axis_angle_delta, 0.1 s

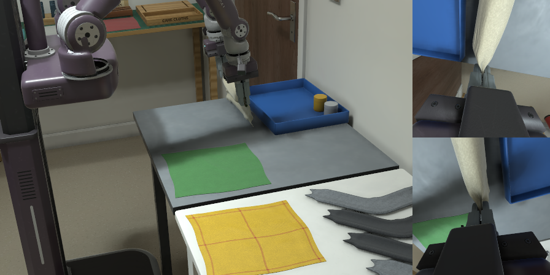R 510 -110 110, 10 0 -99, 99 -3 10, 7. L 521 146 110, 11 0 -99, -99 4 -11, 6. Base. Camera 19 -1647 766, 21 88 -43, 97 -25 -5

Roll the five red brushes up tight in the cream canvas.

right position: -0.1 0.0 0.1; rotation: -0.19 -0.98 -0.07 0.1; gripper: 0.8
left position: -0.1 0.0 0.1; rotation: 0.18 -0.98 -0.03 0.1; gripper: 0.7
base: 0.0 0.0 0.0
